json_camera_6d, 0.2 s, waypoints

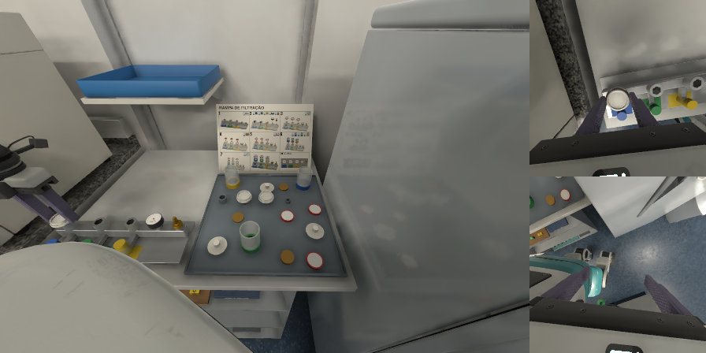R 255 237 23, 0 76 64, 85 34 -40, 128. L -589 117 510, 0 77 64, 100 3 -3, 55. Base. Head 31 40. Camera 1375, 0 -77 -64
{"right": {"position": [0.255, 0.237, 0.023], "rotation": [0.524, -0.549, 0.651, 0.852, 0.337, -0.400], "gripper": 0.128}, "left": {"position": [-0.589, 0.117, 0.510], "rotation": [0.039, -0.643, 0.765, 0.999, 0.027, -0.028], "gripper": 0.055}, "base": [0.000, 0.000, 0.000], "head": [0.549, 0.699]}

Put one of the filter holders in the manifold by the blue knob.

{"right": {"position": [0.255, 0.237, 0.023], "rotation": [0.524, -0.549, 0.651, 0.852, 0.337, -0.400], "gripper": 0.128}, "left": {"position": [-0.589, 0.123, 0.516], "rotation": [0.040, -0.644, 0.764, 0.999, 0.028, -0.029], "gripper": 0.045}, "base": [0.000, 0.000, 0.000], "head": [0.549, 0.699]}
